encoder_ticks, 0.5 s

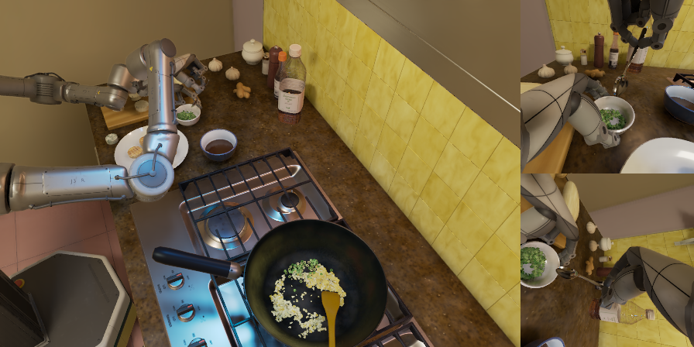R joints 65 35 -36 93 -150 78 173, 766 -86 1069, 53 -41 -74, 69 72 9, 0, tips 18 40 122, 20 56 124, 7 47 71, -11 46 63. L joints 44 27 -48 102 19 -58 88, 714 -30 942, 16 -63 -76, -99 -10 -12, 75, tips 11 -5 134, 26 -100 135, 7 -94 135, -11 -47 60. Torso joints 710. Camera 285 -993 1814, 40 52 -76, 79 -61 1
2793,2447,1634,3104,341,2933,4016,0,18,40,122,20,56,124,7,47,71,-11,46,63,2552,2352,1498,3212,2260,1392,3055,75,11,-5,134,26,-100,135,7,-94,135,-11,-47,60,710

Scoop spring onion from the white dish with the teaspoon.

2737,2413,1609,3155,195,2931,4013,0,18,45,120,21,50,121,7,47,72,-11,46,63,2552,2352,1498,3212,2260,1393,3055,61,12,-21,134,26,-95,136,7,-86,134,-11,-46,61,710
